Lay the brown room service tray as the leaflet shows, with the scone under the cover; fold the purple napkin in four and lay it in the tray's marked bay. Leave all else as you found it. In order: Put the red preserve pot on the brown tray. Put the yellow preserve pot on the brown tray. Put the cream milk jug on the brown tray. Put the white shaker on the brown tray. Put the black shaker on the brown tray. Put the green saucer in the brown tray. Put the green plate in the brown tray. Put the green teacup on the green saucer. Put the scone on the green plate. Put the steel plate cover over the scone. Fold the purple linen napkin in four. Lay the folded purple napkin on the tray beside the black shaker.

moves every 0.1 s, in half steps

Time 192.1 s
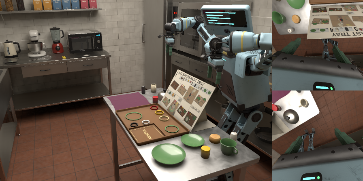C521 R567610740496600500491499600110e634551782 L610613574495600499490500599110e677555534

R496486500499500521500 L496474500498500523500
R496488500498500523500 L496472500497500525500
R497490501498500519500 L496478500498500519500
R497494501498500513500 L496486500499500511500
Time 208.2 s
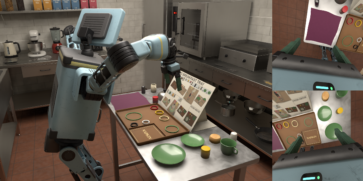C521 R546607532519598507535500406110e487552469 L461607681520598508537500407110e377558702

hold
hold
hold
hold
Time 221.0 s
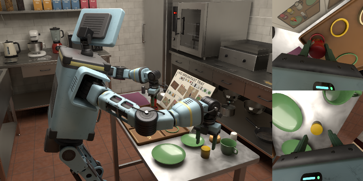C521 R582670495500600500578500437068e509621468 L530678634500600499459499409044e466632678

L510520498
L503526499
L500522500501502498500
L500514500
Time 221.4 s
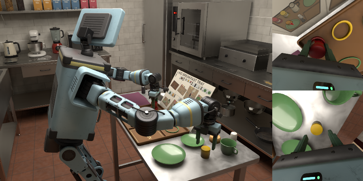C521 R582670495500600500578500437068e509621468 L530682634500600500459500409044e466634677

L500506500500500500500
hold
hold
hold
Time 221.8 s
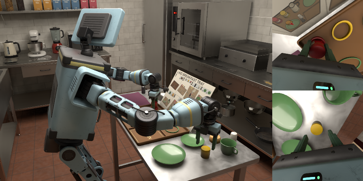C521 R582670495500600500578500437068e509621468 L530682634500600500459500409044e466634677

R507516508 L500506500500500500514
R512532517
R509548513
R505552504e501512507 L500502500
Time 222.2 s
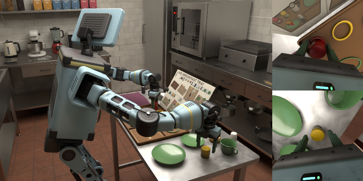C521 R583678497500600500578500437068e510624471 L530682634500600500459500409058e466634677

R502548501 L500482500
R500534500498500499469 L501458503500500500517e504476511
R500518500 L502434523499500497500e500464524
R500504500 L503430550497500496500
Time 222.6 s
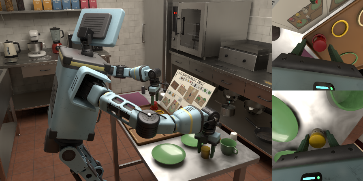C521 R584684497500600499578500437047e510626471 L531672637501600500459500409075e467629679

L503448577498500495500
L505476593496500494500
L505488602496500494500
R500494500 L507490603497500492500
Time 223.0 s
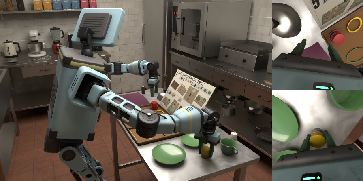C521 R583684497500600499578500437044e510626471 L532666658506600497458500409075e460626690

R500474500 L507490603497500492500
R498448504 L505490602497500492500
R491432524 L505488602497498492500
R480432551502500501500 L505488602497498492500e473482529
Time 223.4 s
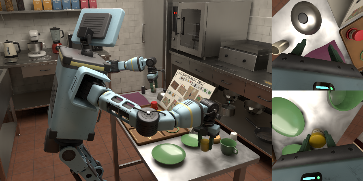C521 R582673500501600499578499437044e510623470 L533664679512599494459500409075e453624698

R472456578 L506490605497500492500e476480526
R464486596 L506488605497500492500
R460502603 L506490600497500492500
R461502601 L507488603497500492500
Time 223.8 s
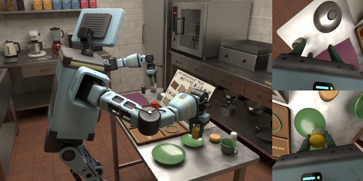C521 R574669521501600500578499437044e512624473 L534661702518598491459499409075e448620702

R460502603e518510533 L507490603499500493500
R461504601 L506494596499500493500
R461502601 L502510565498500495500
R460502603499500502500 L502526532
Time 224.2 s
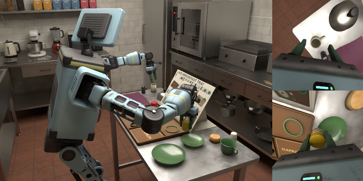C521 R565670542500600500578500437044e516627481 L535662719522597489458499409075e449617702

R460502603 L502524510
R461500601 L501510503
R459502600
R458502602e518506569
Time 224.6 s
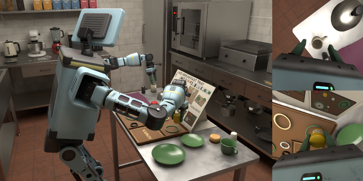C521 R556670564500600500577500437044e520631495 L535664720522597490459500409075e450618702

R461502601e519488567
R461500601e518488570
R461500601e511498578
R459504600 L500502500
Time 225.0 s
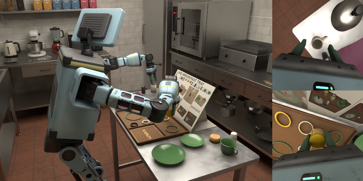C521 R547670586500600500578500437044e524629511 L535664720522597490459500409075e450618701

R461500601
R458502602
R459504600
R463508593
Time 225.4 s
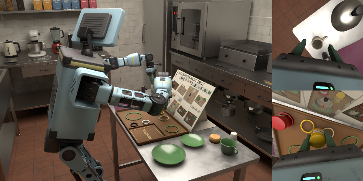C521 R538671608500600500578500437044e523630531 L535664720522597490459500409075e450618701

R475524561
R488538530
R497530507
R499510502
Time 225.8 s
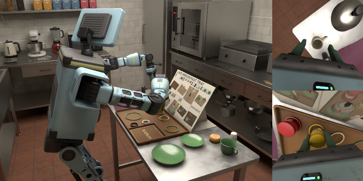C521 R536677614500600500577500437044e521633539 L535664720522597490459500409075e450618701

hold
hold
hold
R501500498
hold
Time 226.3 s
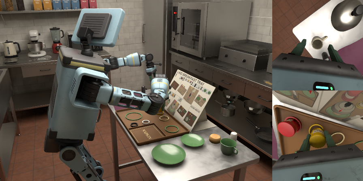C521 R536677614500600500578500437044e521633539 L535664720522597490459500409075e450618701

R500500500
R498502504
R499508506
R499516506
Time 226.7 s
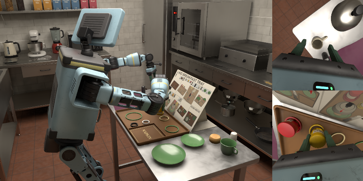C521 R536678615500600500578500437044e520633539 L535664720522597490459500409075e450618701

R500522504
R500522500
R500516500
R500508500
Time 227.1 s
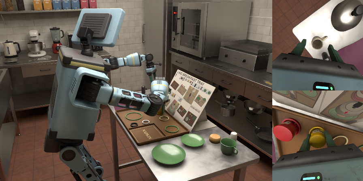C521 R536682616500600500578500437044e519635540 L535664720522597490459500409075e450618701

R500504500
hold
hold
R500504500500500500500
R500504500500500500514 L500510500
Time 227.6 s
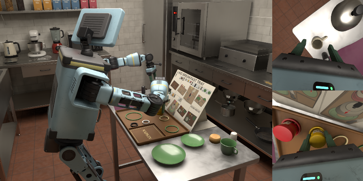C521 R536682616500600500577500437044e519635540 L535664720522597490459500409075e450618701

L501530498
L501548498
L501558498
R501486498e505486498 L500556500
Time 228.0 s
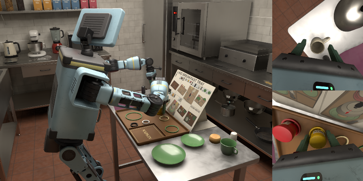C521 R536682616500600500578500437058e519635540 L535675719522597490459499409075e450623700

R501460498 L500546500
R500436487 L500526500501500498465
R498428462503500499500
R500436434504500495500e527466424
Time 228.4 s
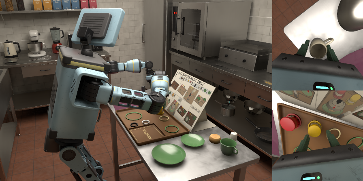C521 R536669610501600502578500437058e522630536 L535680720522597490459500409048e450625699

R499458409504500495500e525472397 L501500498
R496476396506500496500e512490386
R498482393507500494500
R498482393507500494500 L500486496
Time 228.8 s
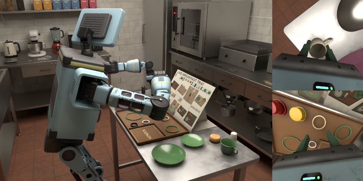C521 R535663588506600507578499437058e525627512 L535680719522597490459500409046e450626700

R497482394506500496500 L499462493
R497480394506500496500 L497446474
R496482392506500496500 L492446438e476486522
R497484403506500496500 L487458410499502502500
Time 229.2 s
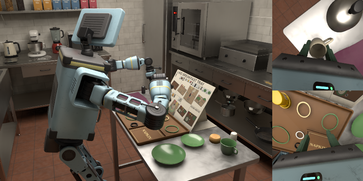C521 R535659565510599512577500437058e519625487 L534669710522597491459501409046e446623703

R498486426504500495500 L484472397
R499492455 L484486393497502501500
R500496482 L486486394
R502498496500500500500 L487486392497502501500
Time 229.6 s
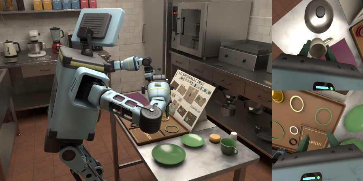C521 R534658557511598513578500437058e514623475 L531665687522597490458500409046e443625704

L486484389
R500502500 L486484389500504500500e516500490
L485484391
L484484393
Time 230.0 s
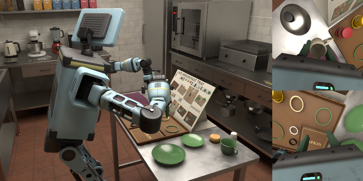C521 R534658557511598513578500437058e514623475 L528662664522597490456500410046e446626702

L486484394
L487484392497502501500
L487484392
L487486405500502500500
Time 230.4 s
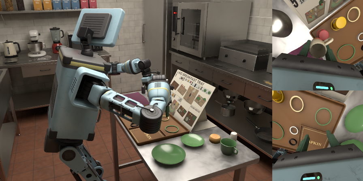C521 R535658557511598513578500437058e514623475 L525659641522597489455500411046e454627695

L490488429500502500500
L493492455
L497498479
hold
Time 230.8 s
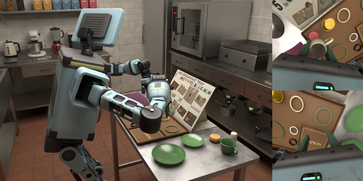C521 R535658557511598513578500437058e514623475 L523658632521597489455500411046e459628690

hold
hold
R521500499503502499503
R544500501504506495500
R568500501505508494500
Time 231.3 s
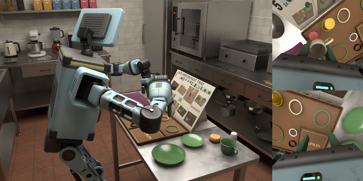C521 R539658557513598515576500435061e514623475 L523658632522597489455500411046e459628690

R585500503509510491500
R594500503510512489500e506496510
R595500501510512489500e509496513
R595498501509512491500e511498519
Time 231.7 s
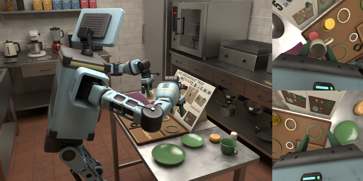C521 R558658558520596520571499429061e515622478 L523658632522597489455500411046e459628690

R590500501509512491500
R574498502509510491500
R552500503505508494500
R526500501
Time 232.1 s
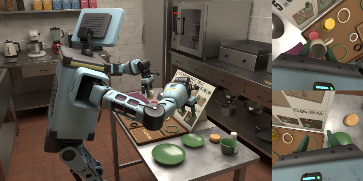C521 R574658558527594523565500424061e518623482 L523658632522597489455500411046e459628690

R509498500 L500498500
R500500500501500498500
hold
hold
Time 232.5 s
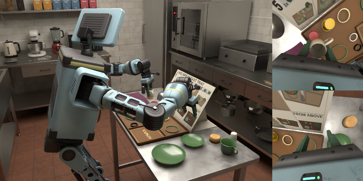C521 R575657558528593523565500424061e518623482 L523658632522597489455500411046e459628690

hold
B500497500
B501492500
B501486500
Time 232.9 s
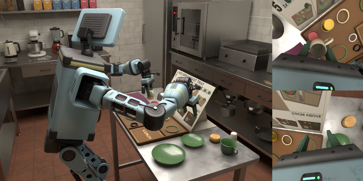C521 R576657557528593523565499424061e518623481 L524658631522597488455500411046e459628689

B502480500
B502475500
B503471500
R501500498 B503468501
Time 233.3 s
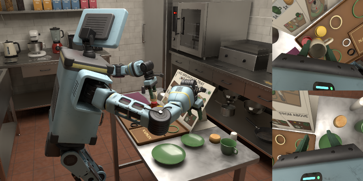C521 R581657546528593523565500424061e523623472 L529658621522597489455500411046e464628680

B503465501
B503464500
B504464500
B504466500
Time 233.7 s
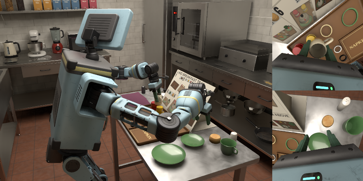C521 R588657532528593523565500424061e530623458 L536657606522597489455500411046e471628666

B503468501
L499500502 B502471501
B502474500
B502479500
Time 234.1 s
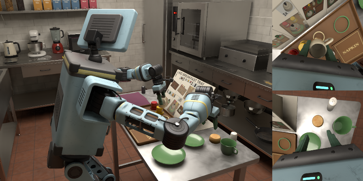C521 R594657521528593524565500424061e536623446 L542657595522597489455500411046e476628654

B502484500
B501490500
hold
hold
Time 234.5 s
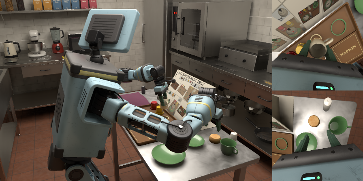C521 R595657518528593524565500424061e538623442 L543658592521597489455500411046e478628650

hold
hold
hold
hold
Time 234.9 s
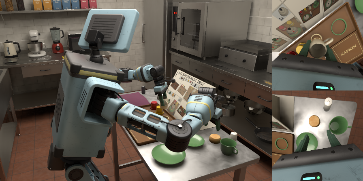C521 R595657518528593523565500424061e538623442 L543658593522597489455500411046e478628650

hold
hold
R527502504501502498500 L500516500
R557506510502504496500 L499534497
R585508516504506495500 L501554498
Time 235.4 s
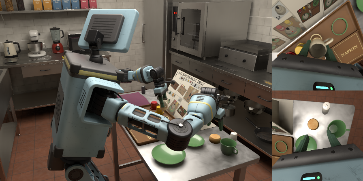C521 R601658519529593524564499423061e539623446 L543661592522597489455500411046e478630650

R601508519505508494500 L500560500
R609508518505508494500 L498554499
R604510518505508494500 L500536500
R576520512503506495500 L500520500500502500500
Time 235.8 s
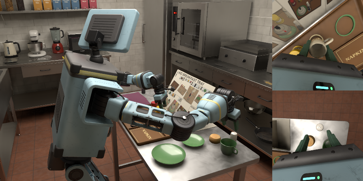C521 R623660524533591526560501420061e545622462 L543672592522597489455500411046e476635650

R542534504502504496500 L500510500
R518526500
R506512501
hold
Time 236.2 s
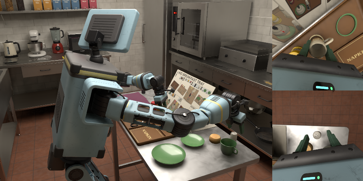C521 R629665524535590526558501419061e545623468 L543674592521597489454500411046e475636649

hold
hold
hold
L503504499
L506512501
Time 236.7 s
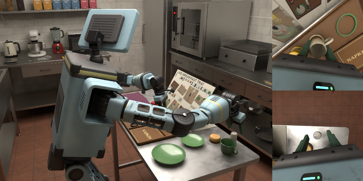C521 R629665525535590526558500419061e545623468 L543674592521597489454500411046e475636649

L504522502
L500526500
L500522500
L500514500
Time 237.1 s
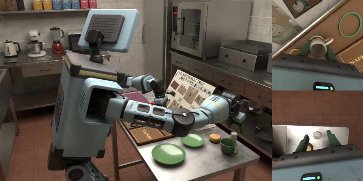C521 R629665525535590526558500419061e545623468 L544679592521597489454500411046e475638649

hold
hold
hold
hold
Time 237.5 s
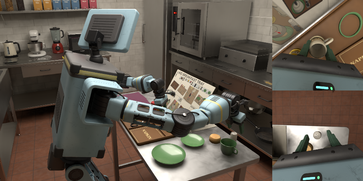C521 R629665525535590526558500419061e545623468 L544679592522597489454500411046e474638649

R503518508 L500506500500500500516
R504538515
R501556512498500499500 L500504500
R500560504 L500496500
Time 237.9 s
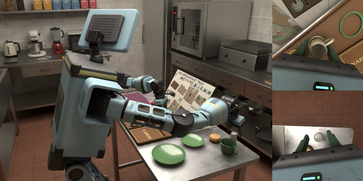C521 R630672527535590526558500419061e545626471 L544680592522597489454500411062e474638649

R500552500 L500474500
R501536498500500500466e497508501 L498448504
R501518498e499500497 L495430520501500503500
Re498500499 L488426543501498503497
